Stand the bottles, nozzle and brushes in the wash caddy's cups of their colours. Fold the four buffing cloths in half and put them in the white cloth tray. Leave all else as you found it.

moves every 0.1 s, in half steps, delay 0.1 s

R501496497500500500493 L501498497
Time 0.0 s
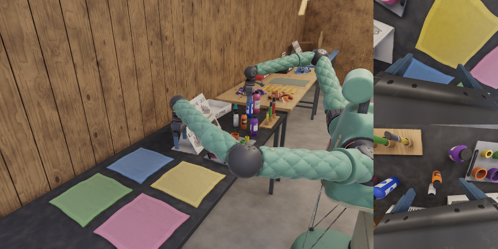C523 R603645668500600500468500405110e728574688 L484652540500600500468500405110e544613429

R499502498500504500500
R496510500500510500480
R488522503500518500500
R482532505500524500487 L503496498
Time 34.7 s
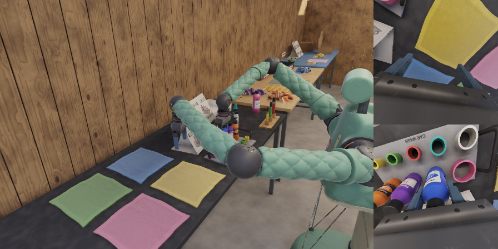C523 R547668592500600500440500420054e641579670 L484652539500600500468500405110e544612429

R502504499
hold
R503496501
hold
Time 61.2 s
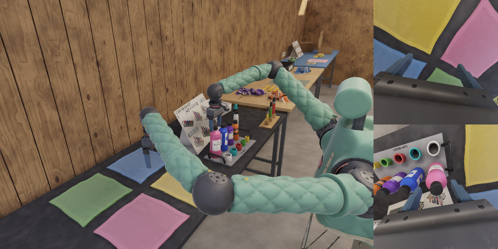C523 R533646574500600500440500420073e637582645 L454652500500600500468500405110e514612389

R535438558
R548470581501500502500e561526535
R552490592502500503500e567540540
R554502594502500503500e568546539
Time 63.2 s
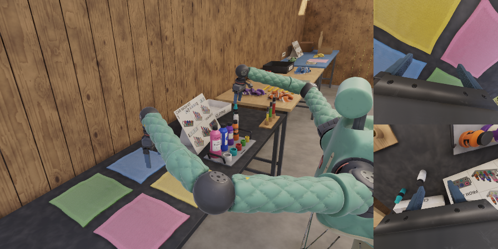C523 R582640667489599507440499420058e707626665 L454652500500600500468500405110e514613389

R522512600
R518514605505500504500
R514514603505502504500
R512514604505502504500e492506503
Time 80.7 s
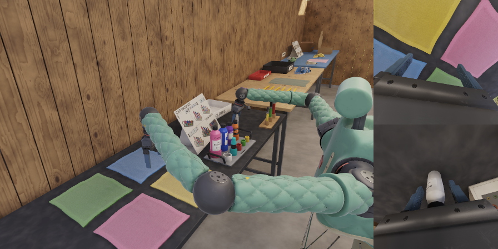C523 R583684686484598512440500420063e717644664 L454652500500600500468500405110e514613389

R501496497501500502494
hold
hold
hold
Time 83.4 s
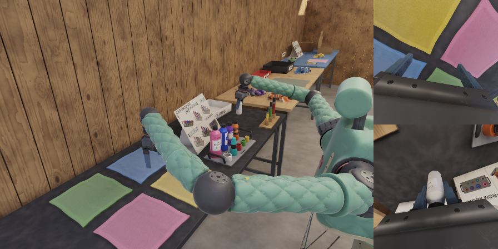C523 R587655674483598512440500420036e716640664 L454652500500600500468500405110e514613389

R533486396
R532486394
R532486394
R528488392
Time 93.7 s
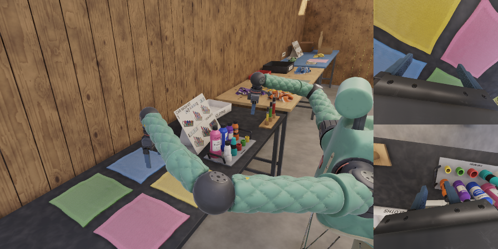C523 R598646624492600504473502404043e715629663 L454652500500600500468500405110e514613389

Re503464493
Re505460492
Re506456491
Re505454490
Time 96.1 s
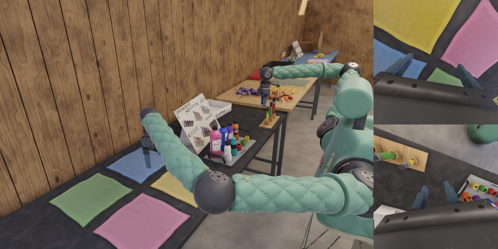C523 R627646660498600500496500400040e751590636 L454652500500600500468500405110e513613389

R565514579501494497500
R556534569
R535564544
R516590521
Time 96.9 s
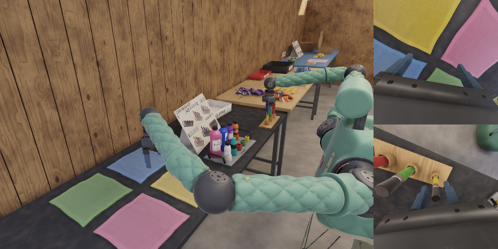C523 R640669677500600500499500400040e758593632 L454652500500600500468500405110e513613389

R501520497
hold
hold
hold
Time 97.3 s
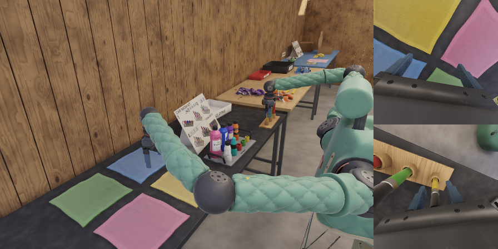C523 R640674677500600500499500400050e757594634 L454652500500600500468500405110e513613389

R503496498
hold
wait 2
R500496500502500499494
hold
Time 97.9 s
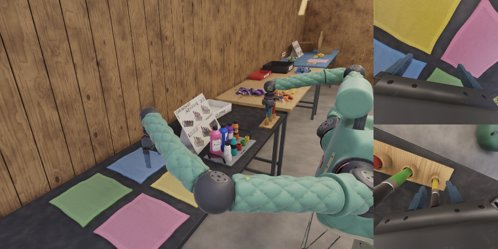C523 R640674677500600500499500400050e757594633 L454652500500600500468500405110e513613389

hold
R502496499501500502494
hold
R502496496500500500494
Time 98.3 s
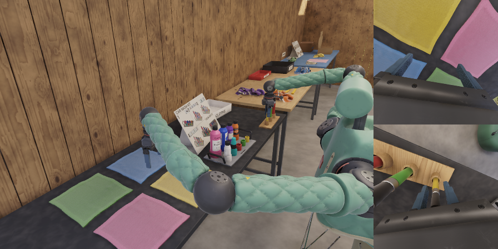C523 R640674677500600501499501400038e757594634 L454652500500600500468500405110e513613389

hold
R501496497500500500494
hold
R502496499500500500494
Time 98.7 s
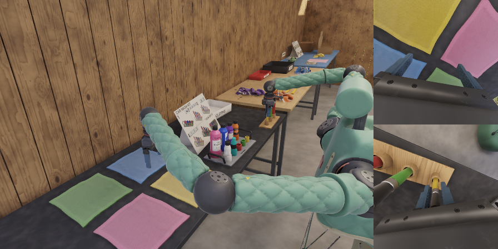C523 R640674677500600501499501400026e757594633 L454652500500600500468500405110e513613389

hold
R501498497500500500494
hold
R501496497500500500495
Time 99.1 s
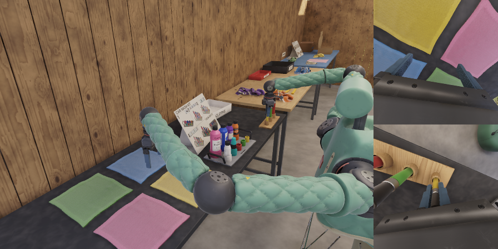C523 R640674677500600500499500400016e757594634 L454652500500600500468500405110e513613389

hold
R502498499500500500495
R502498499500500500504
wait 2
R502486496
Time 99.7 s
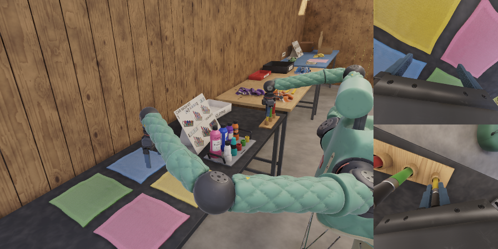C523 R640674677500600500499500400015e757594634 L454652500500600500468500405110e513613389

R502472496
R501454497
R501440497
R500424496
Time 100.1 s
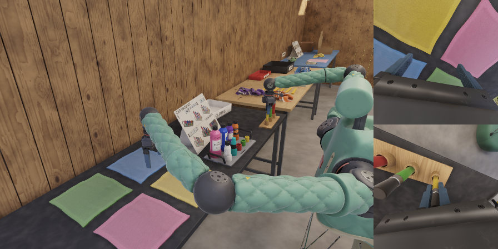C523 R640668677500600500499500400015e758593633 L454652500500600500468500405110e513613389

R495418489
R479426471
R464446452
R453470438
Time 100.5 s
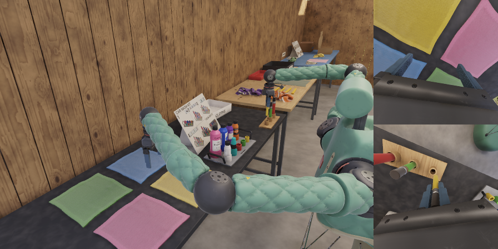C523 R637653673500600500499500400015e758591632 L454651500500600500468500405110e513613389

R449488433e462504529
R447496429
R446498428
R447496429
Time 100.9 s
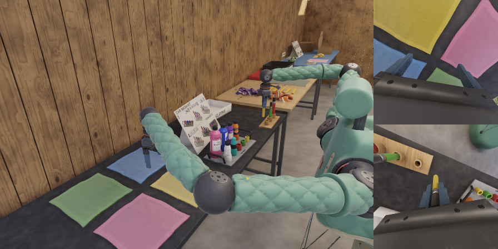C523 R626651660500600501499501400015e752591636 L454652500500600500468500405110e513613389

R447496429
R449498428
R447498429
R447498429
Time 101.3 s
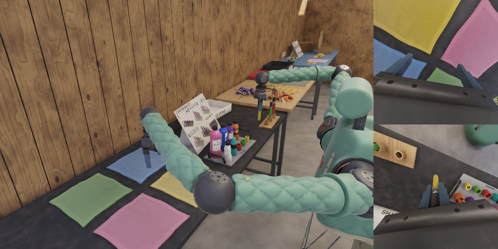C523 R615651645500600501499501400015e743595643 L454652500500600500468500405110e513613389

R447496429
R454496437e430548550
R460498445e432538542
R463498450e440496522
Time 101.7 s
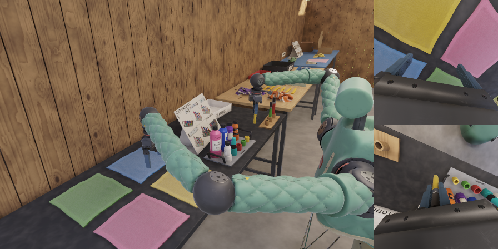C523 R604651632500600501499501400015e730601652 L454652500500600500468500405110e514613389

R463496446e444426494
R457496437e438392478
R452504433e429400479
R452520436
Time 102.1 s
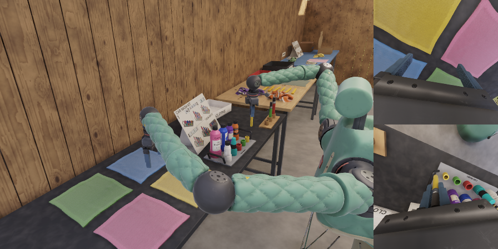C523 R596651621500600501499501400015e720591652 L454651500500600500468500405110e514612389

R465534453
R482546476
R496542491499500503500
R501532494
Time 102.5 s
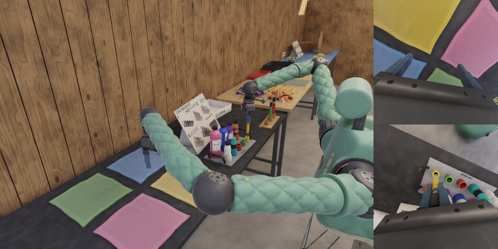C523 R589659613500600500499500400015e708582651 L454652500500600500468500405110e513613389

R502516496
hold
hold
R502498499
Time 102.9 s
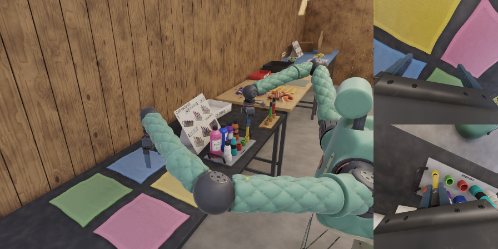C523 R589663613500600500499500400015e707583652 L454652500500600500468500405110e514613389

hold
hold
hold
R502500499
R503504501
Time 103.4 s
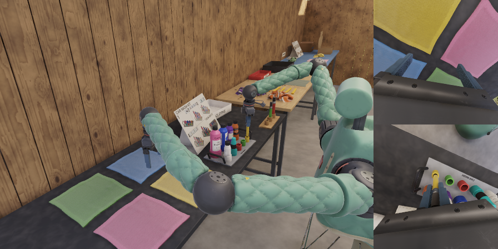C523 R589663613500600500499500400015e707583652 L454652500500600500468500405110e514613389

R501508502
R502508499
R502508499
R503508498
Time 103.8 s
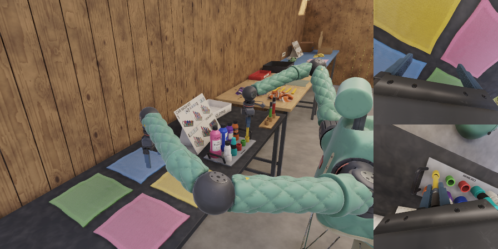C523 R589665613500600500499500400015e707584652 L454652500500600500468500405110e514613389

R502508499
R501508497
R501508497
R502508496
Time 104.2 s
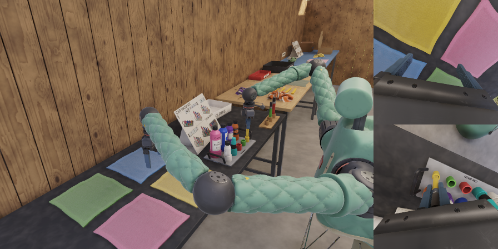C523 R589667613500600500499500400015e706585653 L454652500500600500468500405110e514613389

R503508498
R503508498
R502508499
R502508499
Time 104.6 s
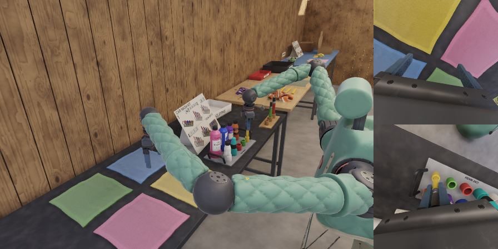C523 R589670613500600500499500400015e706585653 L454652500500600500468500405110e514613389

R502508499
R502508496
R502508496
R502508499
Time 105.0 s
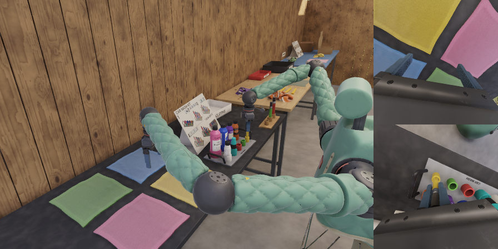C523 R589672613500600500499500400015e705586653 L454652500500600500468500405110e514613389

R502510499
hold
R502496499
hold
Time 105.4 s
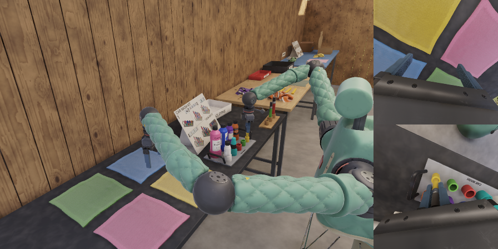C523 R589674613500600501499501400015e705586654 L454651500500600500468500405110e514613389

hold
hold
hold
hold
R502498496500500500529
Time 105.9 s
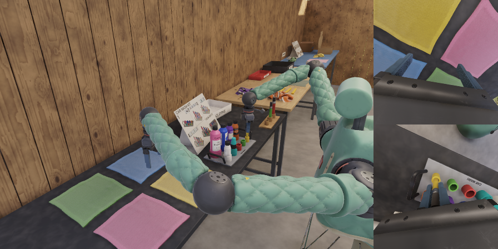C523 R589674613500600500499500400015e705586654 L454652500500600500468500405110e514613389

hold
hold
hold
R502496499
hold
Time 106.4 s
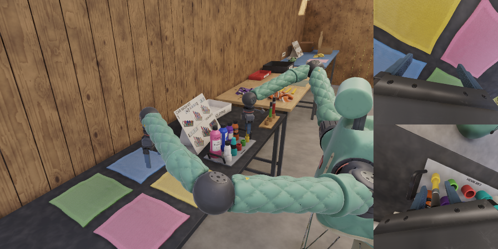C523 R589674613500600500499500400044e705586654 L454652500500600500468500405110e514613389

hold
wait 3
R503482498
R503466498
R502446499
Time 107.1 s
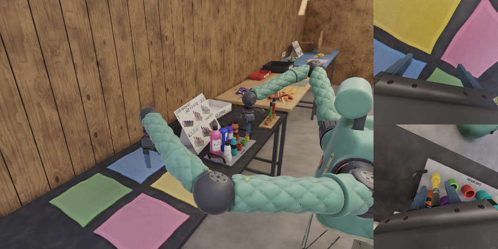C523 R589673613500600500499500400044e705586654 L454652500500600500468500405110e514613389

R501432497
R501412497
R504400500
R515404516
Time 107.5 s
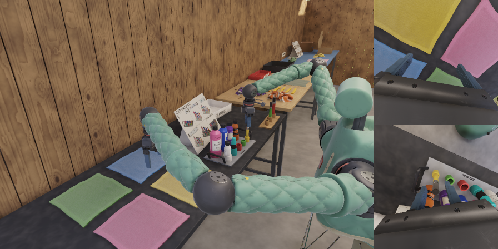C523 R589660613500600500499500400044e708583651 L454652500500600500468500405110e514613389

R529416534
R545448554
R556478564
R557496570
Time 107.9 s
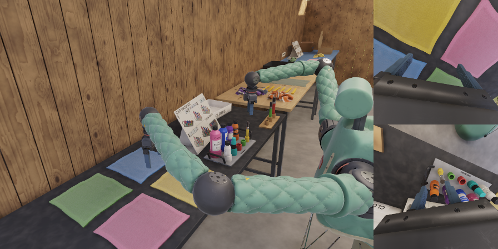C523 R594643620499600500499500400044e718586650 L454652500500600500468500405110e514613389

R555498567e549538499
R554498565e553474468
R560496571e562456455
R567496578e559480462
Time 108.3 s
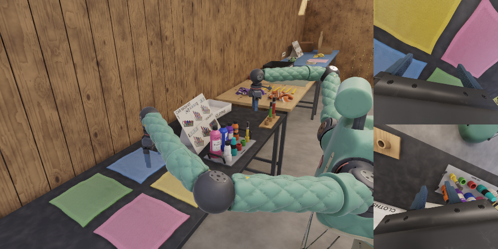C523 R605643634499600499499499400044e731595649 L454652500500600500468500405110e514613389

R568498583e551498472
R567500585
R567500583
R566498581
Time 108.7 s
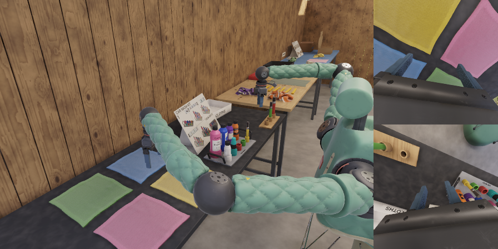C523 R618643651499600500499499400044e745591640 L454651500500600500468500405110e514613389

R566496581
R565496579
R568496583
R565498582
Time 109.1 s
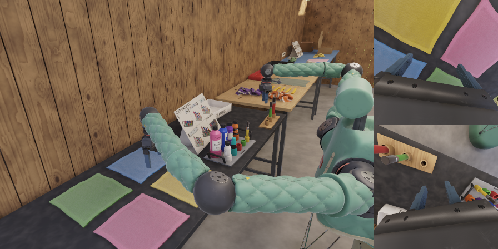C523 R632643668499600500499500400044e754591634 L454652500500600500468500405110e513613389

R565498582
R563504576
R559520569
R547544558
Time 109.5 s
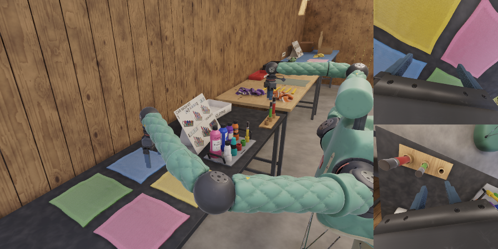C523 R645644685499600500499500400044e760591630 L454652500500600500468500405110e513613389

R526572533
R511588510
R503582501
R501568497
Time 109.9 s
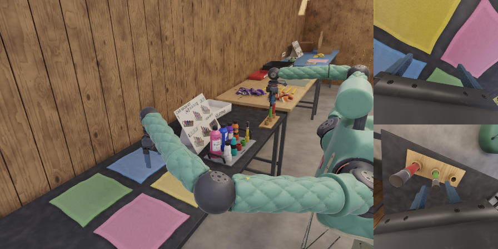C523 R651658694500600500499500400044e761594630 L454652500500600500468500405110e513613389

R501548497
R502532496
hold
R501500497
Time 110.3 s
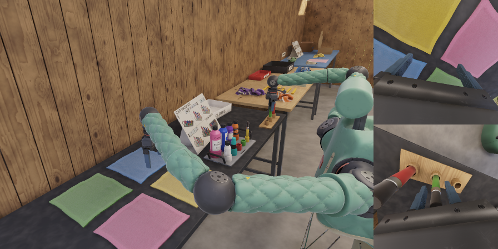C523 R651669694500600500499500400044e761595631 L454652500500600500468500405110e513613389

R501496497500500500494
hold
hold
R501496497500500500494
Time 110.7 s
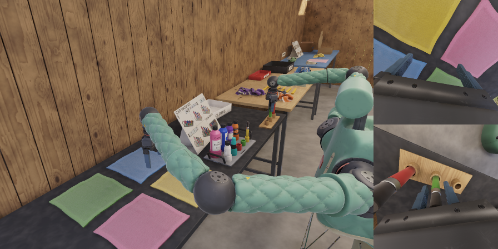C523 R651670694500600500499500400038e761595632 L454652500500600500468500405110e513613389

hold
R501496497500500500494
hold
R503496498500500500494
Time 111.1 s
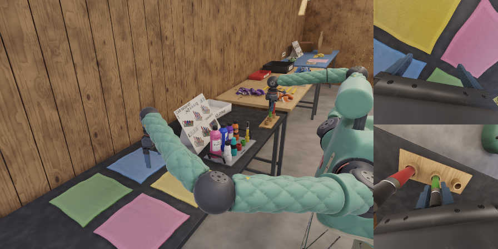C523 R651670694500600500499500400027e761595632 L454652500500600500468500405110e513613389

hold
R501496497500500500494
R501496497
hold
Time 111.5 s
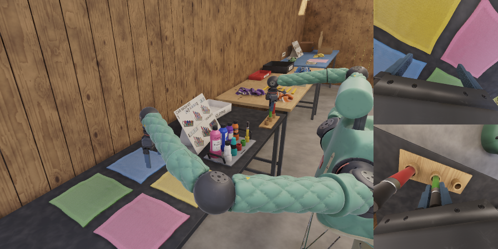C523 R651670694500600500499500400020e761595632 L454652500500600500468500405110e513613389

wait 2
R501484497
R501468497
R501450497
R501436497e491488501
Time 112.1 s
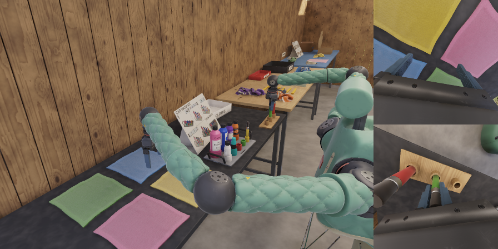C523 R651667694500600500499500400020e761595631 L454652500500600500468500405110e513613389

R496420491
R490414478
R477432453
R464460430
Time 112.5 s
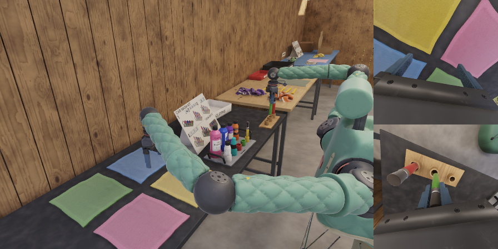C523 R650653692500600500499500400020e761592629 L454652500500600500468500405110e513613389

R454482418
R454492413
R453496412500500500500
R453496412
